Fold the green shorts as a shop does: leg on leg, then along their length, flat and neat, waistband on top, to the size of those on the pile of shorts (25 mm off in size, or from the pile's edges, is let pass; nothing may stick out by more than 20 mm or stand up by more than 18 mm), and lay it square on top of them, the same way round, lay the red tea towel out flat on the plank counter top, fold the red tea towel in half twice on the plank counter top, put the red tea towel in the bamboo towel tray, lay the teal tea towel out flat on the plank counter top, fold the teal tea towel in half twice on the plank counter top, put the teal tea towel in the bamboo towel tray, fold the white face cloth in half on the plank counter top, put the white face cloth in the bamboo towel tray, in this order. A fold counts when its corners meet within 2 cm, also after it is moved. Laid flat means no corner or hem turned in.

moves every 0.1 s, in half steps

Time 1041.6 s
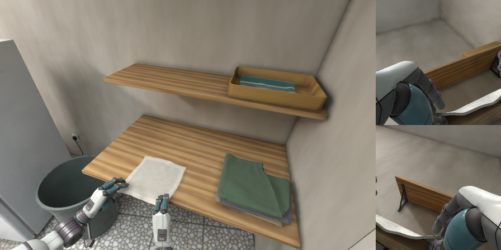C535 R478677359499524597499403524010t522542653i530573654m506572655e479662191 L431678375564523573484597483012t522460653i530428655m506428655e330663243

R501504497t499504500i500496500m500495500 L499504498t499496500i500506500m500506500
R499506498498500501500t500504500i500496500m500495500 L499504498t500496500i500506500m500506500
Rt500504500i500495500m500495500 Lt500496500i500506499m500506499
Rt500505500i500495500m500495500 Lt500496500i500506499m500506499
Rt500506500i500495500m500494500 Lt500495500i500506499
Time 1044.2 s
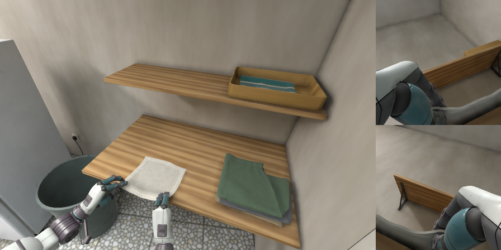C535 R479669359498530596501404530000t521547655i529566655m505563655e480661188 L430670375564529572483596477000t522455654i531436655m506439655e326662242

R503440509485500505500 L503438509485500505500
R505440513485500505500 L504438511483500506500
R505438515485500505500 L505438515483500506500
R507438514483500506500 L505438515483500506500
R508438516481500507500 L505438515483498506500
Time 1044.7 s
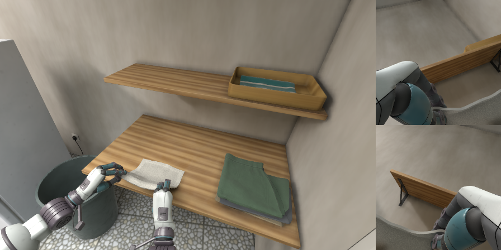C535 R480654362496543590506410543000t521547655i529566655m505563655e482661189 L432655378562543566477590463000t522455654i531436655m506439655e319661247

R506438517481500507500 L506438517483498506500
R506438517481502507500 L506440517481500507500
R506440517481502507500 L506440517479500507500
R506438517479500507500 L503438516479500507500
R505440515479500507500 L503438516479500507500
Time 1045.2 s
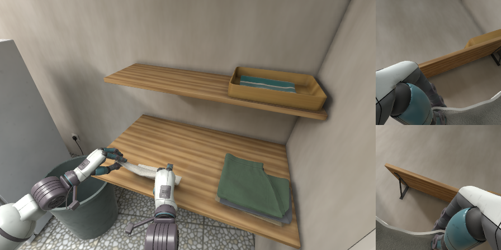C535 R481639366493558581511419558000t521547655i529566655m506563655e484663198 L433640382558557557472581448000t522455654i531436655m506439654e314660261

R507438513479500507500 L505438513481500507500
R504438511479500507500 L504438511481500507500e494490579
R503436509481500507500 L503436509479500507500e497488582
R503438508481500507500 L503438508479500507500e502486584
R502444506481500507500 L502444506481500507500e508486578
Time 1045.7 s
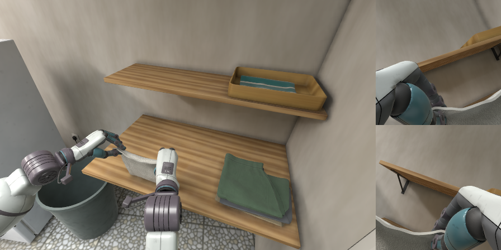C535 R482625368490569571516430570000t521547655i529565655m506563655e489664215 L434626385555569547468569436000t522455654i531436655m506439654e314657281

R502452506482500504500 L502452506485500505500e509488569
R501460504488500502500 L501460504489500504500e509490556
R501472502491500503500 L501472502491500503500e506492540
R500484500 L500486500e504494522
R500492500
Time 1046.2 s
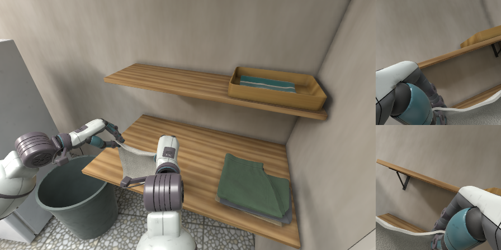C535 R482615368487577562519440578000t521547655i529565655m506563655e493664228 L434616385552576539465560428000t522455654i531436655m506439654e316654294

L499500498
hold
hold
hold
hold
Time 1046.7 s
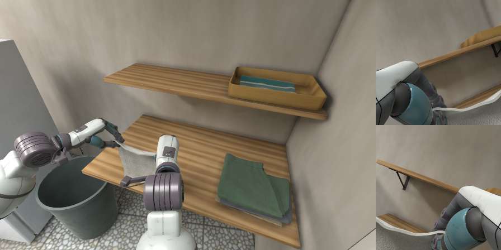C535 R482614368487577562519440578000t521547655i529565655m506563655e493664228 L434616385552576539465560428000t522455654i531436655m506439654e315654293

hold
hold
hold
hold
hold
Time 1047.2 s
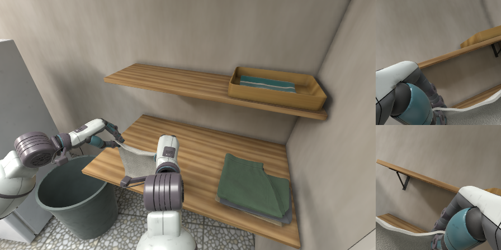C535 R482614368487577562519440578000t521547655i529565655m506563655e493664228 L434616385552576539465560428000t522455654i531436655m506439654e315654293

hold
hold
hold
hold
hold
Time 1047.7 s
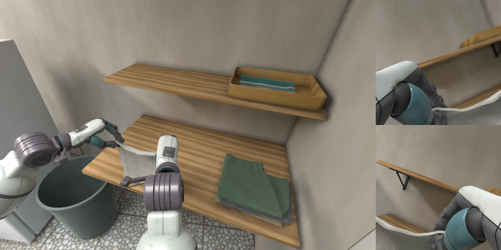C535 R482614368487577562519440578000t521547655i529565655m506563655e493664228 L434616385552576539465560428000t522455654i531436655m506439654e315654293

hold
hold
hold
hold
hold
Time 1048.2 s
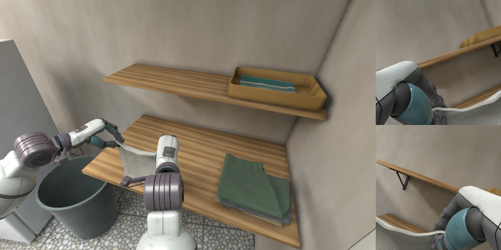C535 R482614368487577562519440578000t521547655i529565655m506563655e493664228 L434616385552576539465560428000t522455654i531436655m506439654e315654293

hold
hold
hold
hold
hold
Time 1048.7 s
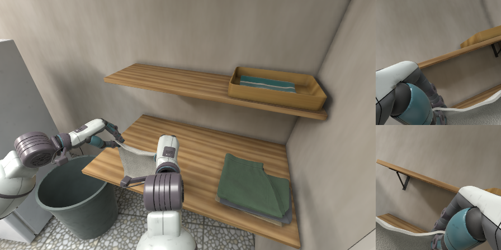C535 R482614368487577562519440578000t521547655i529565655m506563655e493664228 L434616385552576539465560428000t522455654i531436655m506439654e315654293

hold
hold
R500502500
R500508500 L501508502
R501516502498500501500 L501516502498500501500
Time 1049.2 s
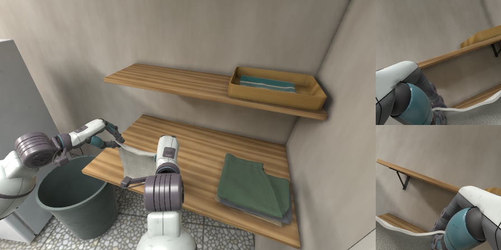C535 R482615368487577562519440578000t521547655i529565655m506563655e493664227 L434616385552576539465560428000t522455654i531436655m506439654e315654293

R501524504 L501524504
R502528506498500501500 L502528506498500501500
R505530513498500501500 L505530513498500501500
R508526523496500501500 L508526523496500501500
R511524532 L510524535
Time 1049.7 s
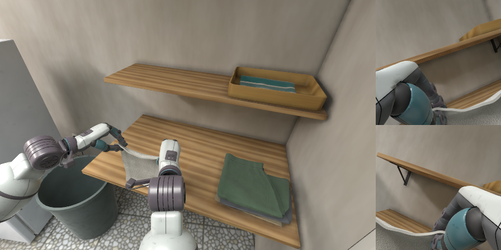C535 R483622372486579560519442580000t521547655i529565655m506563655e493664226 L435624389551578536465558427000t522455654i531437655m506439654e316655292

R514522540498500501500 L512522540
R515520542 L514520540
R513518538 L513518538
R513518536 L513516538
R513516538500500500500 L513516538
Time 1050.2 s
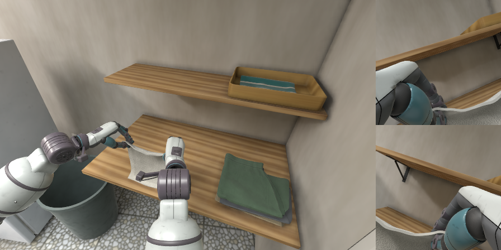C535 R487627382486579560519443580000t521547655i529565655m506563655e494663233 L439629399551578536464558426000t522455654i531437655m506439654e319655298

R513518538 L511518538
R513518538 L511518538
R513518536 L511518537
R513520536 L513520536
R513520536502500499500 L513520536
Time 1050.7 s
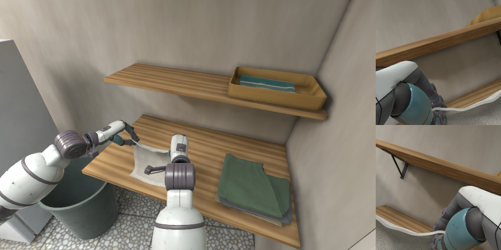C535 R490632392486579560519443580000t521547655i529565655m506563655e496662239 L442634409551578536464558426000t522455654i531436655m506439654e323654303

R513522536 L513522536
R512524534502500499500 L512522534
R512524534 L512522534502500499500
R511524532502500499500 L510524535
R511524532502500499500 L510526535502498499500
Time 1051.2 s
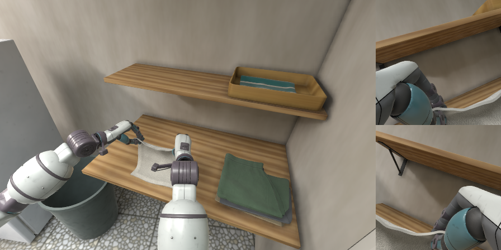C535 R493639401486578561519442579000t521547655i529565655m506563655e497661244 L445640418551578537464558427000t522455654i531436655m506439654e326653307

R511526532 L509524533
R511526532502500499500 L511528530502500499500
R511528530504500499500 L511528530504500499500
R508530529 L511530530
R507530525 L509528526502500499500
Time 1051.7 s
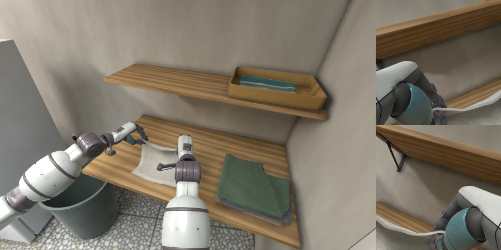C535 R496646409486577562518441578000t521547655i529565655m506563655e498660247 L448647426552577538465560428000t522455654i531436655m506439654e330653309

R507526521504500499500 L507524521504500499500
R505522515 L503522514
R503514509 L503518508502500499500
R501506504
L501504502
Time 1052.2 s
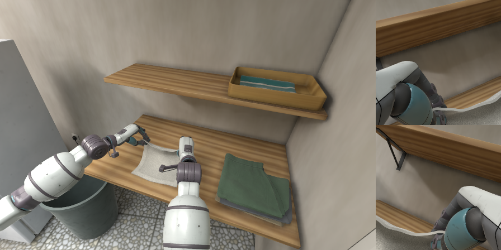C535 R497650412487576563518439577000t521547655i529565655m506563655e498659249 L449651429552576540465561429000t522455654i531436655m506439654e332653310

hold
hold
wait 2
R505502507 L502504506
R506506511 L503506509
R505506507502500499500 L502506506
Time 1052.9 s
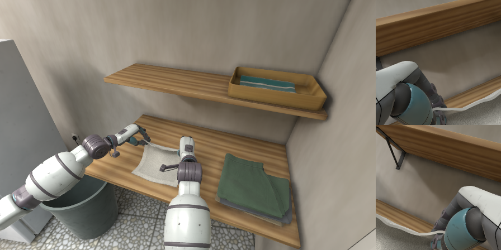C535 R498651413487576563518439577000t521547655i529565655m506563655e498659250 L449652430552576540465561429000t522455654i531436655m506439654e332653311

R499506496 L499504496502500499500
R493502481504500499500 L493502479504500499500
R489498470506500498500 L487500464506500498500
R489502463508500497500 L487502458508500497500
R489506463508500497500 L487506462509500497500
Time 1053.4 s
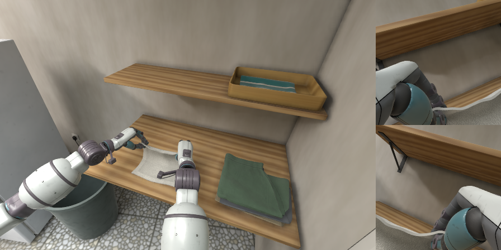C535 R496651407488574567517435574000t521547655i529565655m506563655e497661243 L447652423553573543466565432000t522455654i531436655m506439654e330655304

R489512468509502497500 L489512468509500497500
R490518472509500497500 L490518472509500497500
R491524474509500497500 L493524473509500497500
R491528474509500497500 L493528475509500497500
R491532474509500497500 L493530475509500497500
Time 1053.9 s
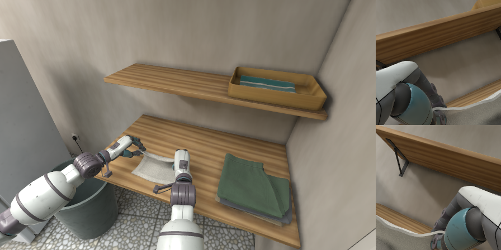C535 R493657400490568573515429569000t521547655i529566655m506563655e493663233 L445658416555567549468571438000t522455654i531436655m506439654e328659293

R491530474509500497500 L491530474509500497500
R491528475509500497500 L491528474509500497500
R491528474509500497500 L491528475509500497500
R491528475510500499500 L491528475509500497500
R491530475510500499500 L491528475509500497500
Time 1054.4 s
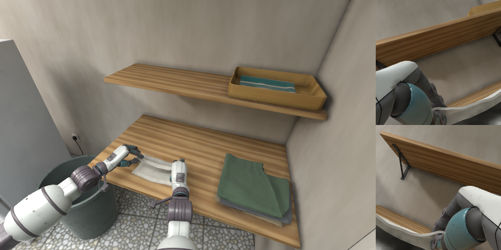C535 R491664394492562578513423562000t521547655i529566655m506563655e491664223 L442665410557561555471577444000t522455654i531436655m506439654e327661282

R491528475508500497500 L491530475508500497500
R491528475 L492528477
R493524479504500499500 L493526479504500499500
R493522481 L493522481
R495518485502500499500 L495520485502500499500
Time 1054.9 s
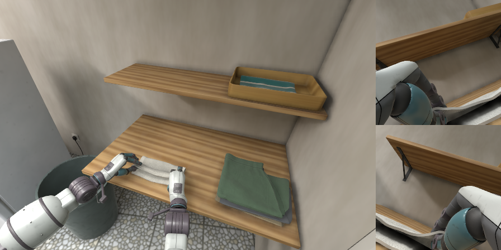C535 R489670388493559581512420559000t521547655i529566655m506563655e490664216 L440671404558558557472580447000t522455654i531436655m506439654e327663275

R497512491502500499500 L497512491502500499500
L498506494
R499504498
hold
hold
R501496502t502521493i500487495m501494497 L501498502t501481493i498512495m500505497
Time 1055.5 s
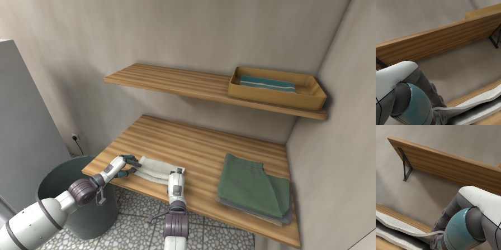C535 R489671387493558581512420559000t521547655i529566655m506563655e490664215 L440672403558558557472580448000t522455654i531436655m506439654e326663273

R501494502t501515496i500491497m501497498 L501494504t500486496i499507497m500501498
R499494504t500504498i500500499m500504499 L501494504t500496499i499497499m500493500
R499496504t500504499i500499499m500502499 L501494502t500496499m500495500
R501494504t500501498i500502498m500504499 L501494502t500500499i499496499m500492500
R501494502t500502499i500500499m500502500 L501494504t500500499m500495500
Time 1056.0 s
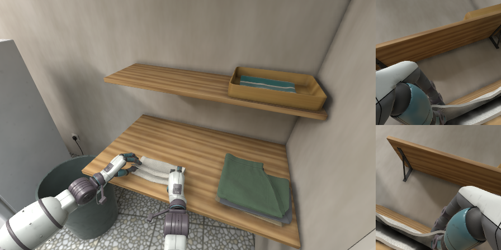C535 R489670388493558581512420559000t521547654i530568655m506566655e490664215 L440671404558558557472580448000t521452653i530431655m506434654e326663274

R501494502t500498499i500503499m500506500 L503494503t500504500i500495499m500495500
R501494504t500494499i500506499m500509500 L503494501t500508500i500492499m500494500
Rt500489499i500510499m500510500 Lt500510500i500491500m500492500
Rt500489500i500511500m500509500 Lt500508501i500493501m500492501
Ri500506501m500505500
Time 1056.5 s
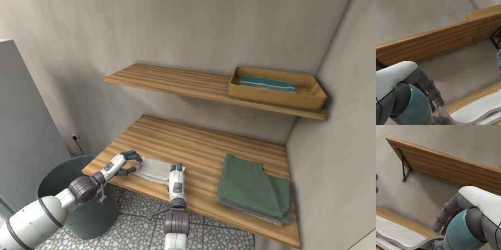C535 R489669388493558581512420559020t521538652i530578654m506578654e490664216 L441670404558558557472580448021t521462653i530421654m506422654e327663274

Rt500497501 Lt500502500m500498500
L501500502
hold
R497500499i500501500m500501500 L500500500t500501500i500499500m500499500
R497500497t500499500 L498500494
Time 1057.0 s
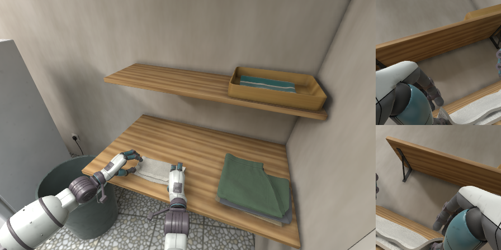C535 R489669388493558581512420559025t521535653i530581654m506581654e490664216 L441670404558558557472580448025t521464653i530419655m506419654e327663274

R497498491m500501500 L497498491t500502500i500498500m500498500
R495496487t500498500i500502500m500502500 L495498487t500503500i500498500m500498500
R493496481498500501500i500501500 L493496481498500501500t501502500
R492496477496500501500t500497500i500503500m500503500 L491496475496500501500t501503500i500498500m500498500
R491496474494500502500t500499500i500501500m500501500 L491494474494500502500t500501500
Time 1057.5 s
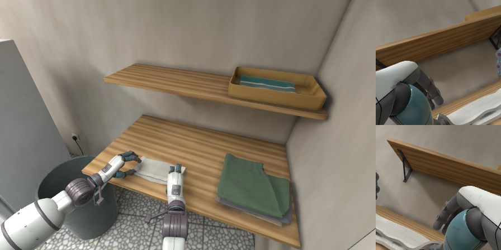C535 R488668385493559580512421560030t521533653i530583654m506584654e488664212 L439669400558559557472580447030t521468653i530417655m506417654e325663271

R490492472494500502500t500498500i500502500m500502500 L493494473492500503500t500502500i500498500m500498500
R490492472492500503500 L493492473491500503500
R493486479487500505500 L495486479487500505500
R495482485481500507500 L496480489483500506500
R497476492479500507500 L498476494479500505500
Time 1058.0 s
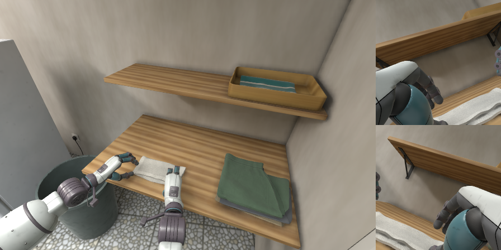C535 R486665378491567574515427567034t521531653i530585654m506585654e485665208 L438666394556566550469573439034t521469653i530415655m505415654e322662268

R499476496479500507500 L499476496479500507500
R501476497483500506500 L499478498483500506500
R500482500489500504500e497504516 L500482500489500504500
R500490500494500502500e496502512 Le490494519
Re498502505 L500496500
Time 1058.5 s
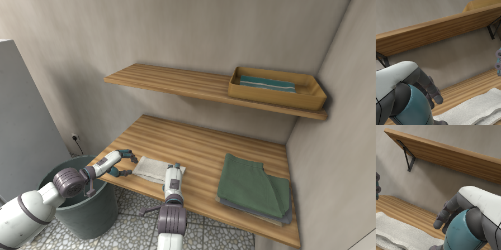C535 R485661377488575565518437576034t521531653i530585654m506586654e484665212 L437662393553574541466563430034t521469653i530415655m505415654e320661273

hold
R500502500
L501498502
R500500506495498498500 L505500507498502505500
R501500515492498496500 L508500512497502510500
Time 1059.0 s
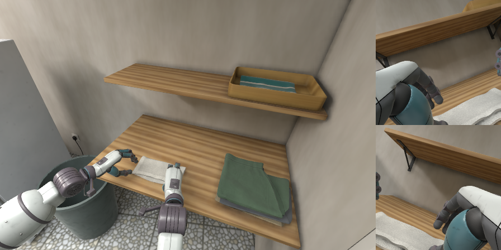C535 R485661377488576564517438577034t521531653i530585654m506586654e485666213 L438662394552575541465562430034t521469653i530415655m505415654e319660275

R502500525487498494500 L513500519496502512500
R502502529484496491500 L519502523493504517500
R502500535481496490500 L521502529493504522500
R505504538479496488500 L522504533492504524500
R504508541478496486500 L524506532490504525500
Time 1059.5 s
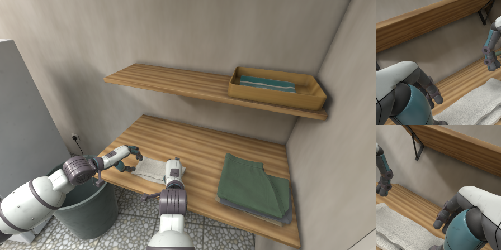C535 R486662385492585552511449585034t521531653i530585655m506586654e489665226 L442663400540585535454552428034t521469653i530415655m505415654e322658290

R506508540478496486500 L521506535492506524500
R507510538477496489500 L519510536492506524500
R507510538479494488500 L516512535492504524500
R508516533484496491500 L516516533493502517500
R508522529490498495500 L512520528495502510500
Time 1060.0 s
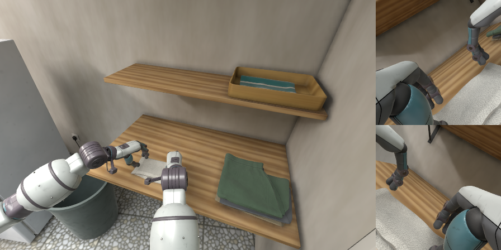C535 R488665394500593536502464593034t521531653i530585655m506586654e495662243 L446666408523593528442536427034t521469653i530415655m505415654e329654308

R507522521 L507520521
R505516515 L505516513
R502510506 L502512506
hold
R500500500
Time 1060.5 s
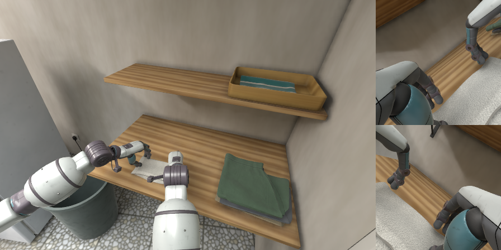C535 R489669397501594534502466594034t521531653i530585655m506586654e495661246 L447670412522594526441534427034t521469653i530415655m505415654e331653310

hold
hold
R500502500 L500502500
R500506500 L500506500
R500508500 L500508500
R500510500 L500510500
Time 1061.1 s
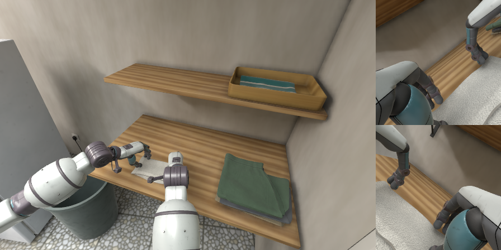C535 R489670398501594534502466594034t521531653i530585655m506586654e495661246 L447671412522594526441534427034t521469653i530415655m505415654e331653310

R500510500 L500510500
R500512500 L500512500
R500508500 L500508500
R500508500t501499500 L500508500
hold
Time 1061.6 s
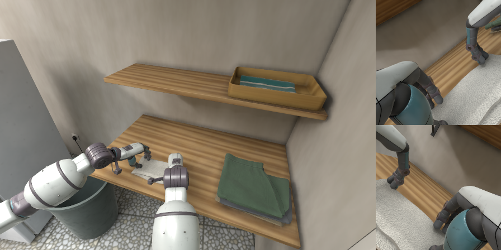C535 R489672397501594534502466594033t521532653i530585655m506586654e495661245 L447673411522594526441534427033t521468653i530415655m505415654e331654309

Rt501498500
Rt501497500 Lt500502501
Lt500503501
hold
R499504496t501496501 L499506496
R496504489 L497506491t501504501
R491504480 L495506480
R490504472t501495501 L492504471t501506501
